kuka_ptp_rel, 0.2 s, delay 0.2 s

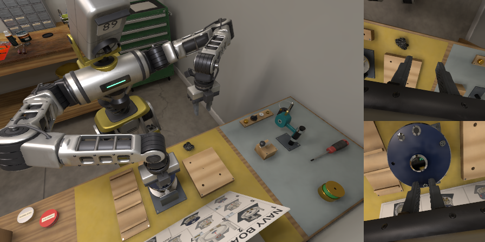R joints 108 14 -109 82 -71 78 -107, 478 -33 122, 1 0 -100, 17 99 0, 18. L joints 127 63 -111 125 110 -92 49, 339 245 186, 0 1 -100, 16 99 1, 46. Torso joints 412. Base. Camera 719 -96 692, -56 35 -75, 57 82 -5

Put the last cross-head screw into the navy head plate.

R: PTP_REL {A1 2.91, A2 3.32, A3 0.29, A4 11.01, A5 0.73, A6 -1.51, A7 7.03}
L: PTP_REL {A1 -0.04, A2 0.04, A3 -0.03, A4 -0.05, A5 -0.04, A6 0.02, A7 -0.08}
